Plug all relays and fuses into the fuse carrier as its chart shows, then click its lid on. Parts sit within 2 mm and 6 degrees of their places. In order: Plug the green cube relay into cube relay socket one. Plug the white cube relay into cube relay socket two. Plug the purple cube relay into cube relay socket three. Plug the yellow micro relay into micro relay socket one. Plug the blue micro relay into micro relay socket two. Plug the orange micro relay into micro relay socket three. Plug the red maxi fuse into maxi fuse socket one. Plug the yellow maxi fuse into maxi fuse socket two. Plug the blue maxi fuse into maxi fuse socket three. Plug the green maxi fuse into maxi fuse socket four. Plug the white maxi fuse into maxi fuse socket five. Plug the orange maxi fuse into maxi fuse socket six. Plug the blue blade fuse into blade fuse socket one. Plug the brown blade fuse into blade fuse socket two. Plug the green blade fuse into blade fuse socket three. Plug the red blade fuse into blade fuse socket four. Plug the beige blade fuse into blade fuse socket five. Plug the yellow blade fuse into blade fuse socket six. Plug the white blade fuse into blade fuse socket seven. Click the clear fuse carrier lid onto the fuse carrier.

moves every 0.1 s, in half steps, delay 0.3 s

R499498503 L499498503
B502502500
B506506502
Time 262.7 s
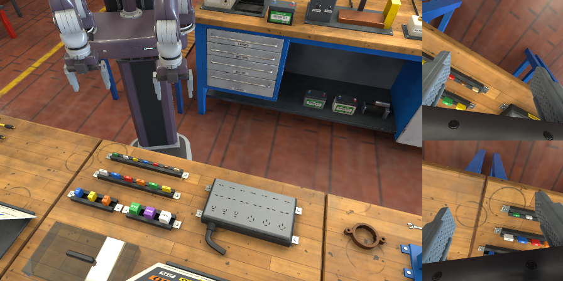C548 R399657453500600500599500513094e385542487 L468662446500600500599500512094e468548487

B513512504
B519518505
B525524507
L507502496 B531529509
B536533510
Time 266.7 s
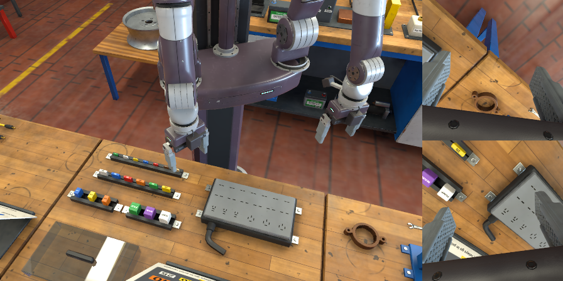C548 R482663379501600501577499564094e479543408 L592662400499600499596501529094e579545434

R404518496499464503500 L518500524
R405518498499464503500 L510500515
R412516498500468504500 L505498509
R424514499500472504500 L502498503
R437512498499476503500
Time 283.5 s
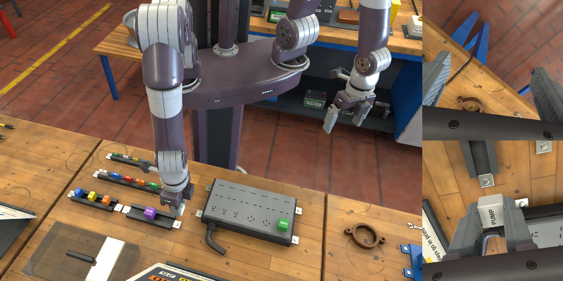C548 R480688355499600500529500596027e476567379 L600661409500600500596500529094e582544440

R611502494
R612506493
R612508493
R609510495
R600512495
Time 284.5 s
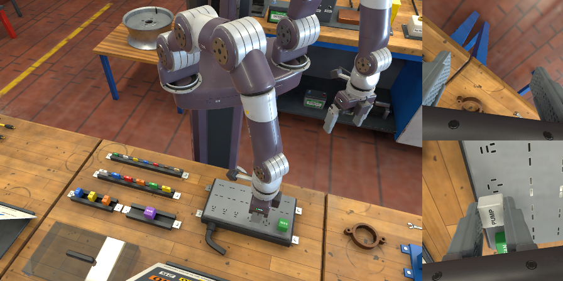C548 R535691351499600501529500596027e512576382 L600662409500600500596500529094e582544440

hold
hold
hold
hold
hold
R497498502
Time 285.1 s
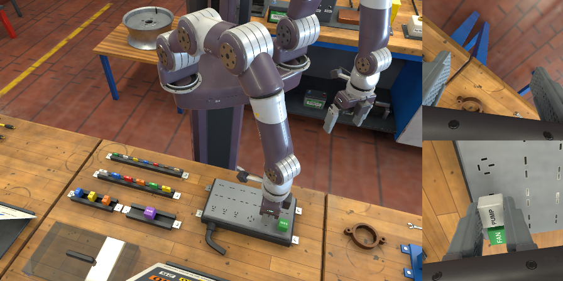C548 R540692351500600501529499596027e516579383 L600662409500600500596500529094e582544440

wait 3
R498500501
R500506500
R502508499
R502508499
R503508501
R503510501
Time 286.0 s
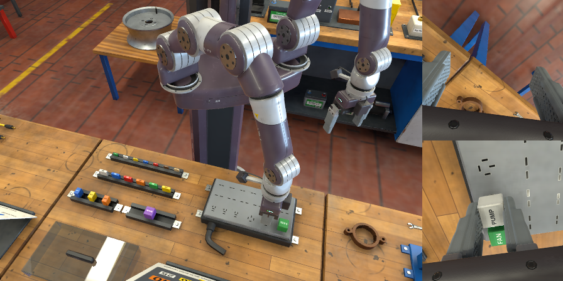C548 R540693351500600501529499596027e516580382 L600662409500600500596500529094e582544440

R501510502
R498508501
R497508502
R497512502
R497514502
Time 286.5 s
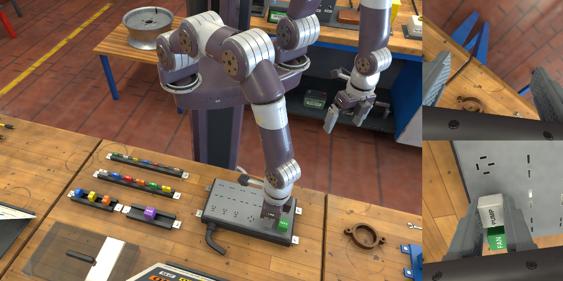C548 R541695350500600501529499596027e517582382 L600662409500600500596500529094e582544440

R497516502
R497520502
R497522502
R497522502
hold
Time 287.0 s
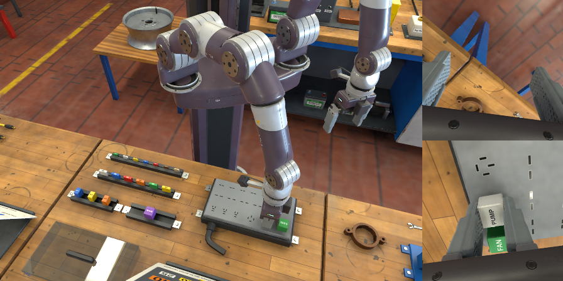C548 R541697350500600500529500596027e517583381 L600661410500600500596500529094e582544440

hold
hold
R497508502
R498500501500500500514
R498498501
hold
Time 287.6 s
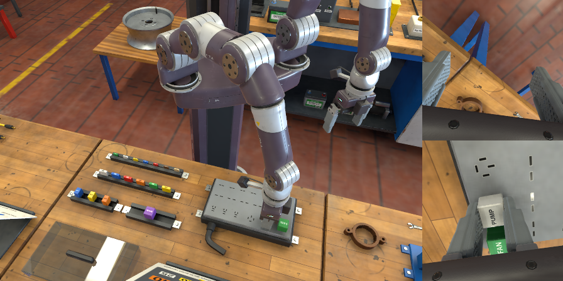C548 R541698350500600500529500596027e517584381 L600661410500600499596500529094e582544440

hold
R497496504
R495488503
R489478501
R465472503
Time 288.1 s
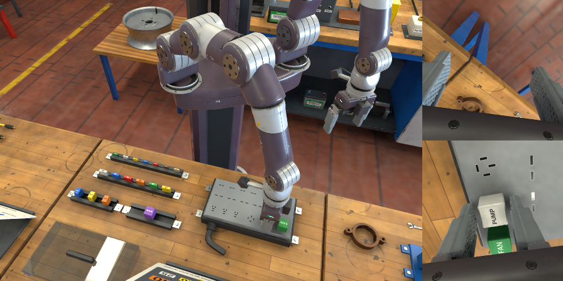C548 R541698350500600500529500596041e517583381 L600661409500600500596500529094e582544440

R439476509500500500505
R413484512
R396494514
R387498515
R387502515
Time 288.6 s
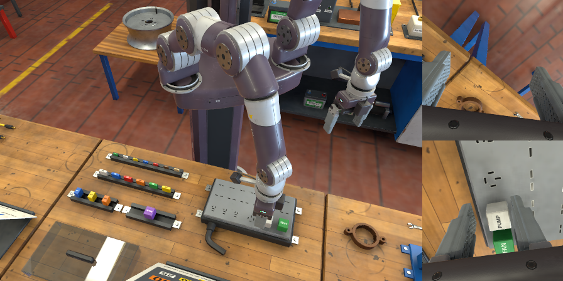C548 R534693351500600500528500596046e513577382 L600662409500600500596500529094e582544440

R387502515
R387502515
R388502516
R388502516
R388502516
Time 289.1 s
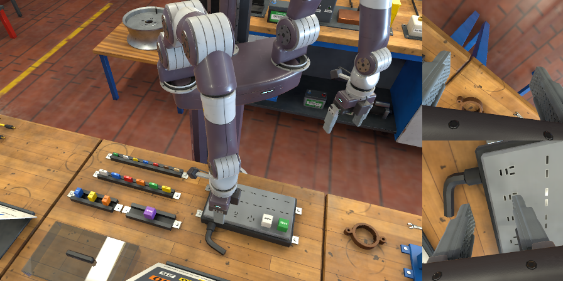C548 R505692354501600500528500596046e495571379 L600662409500600500596500529094e582544440

R389502514
R391502514
R399502512
R415502511
R432500510
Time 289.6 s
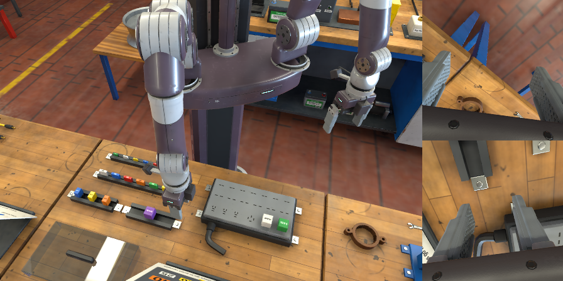C548 R475693357501600500528499596046e474570378 L600661409500600500596500529094e582544440

R456500506
R472500504
hold
R497498502
hold
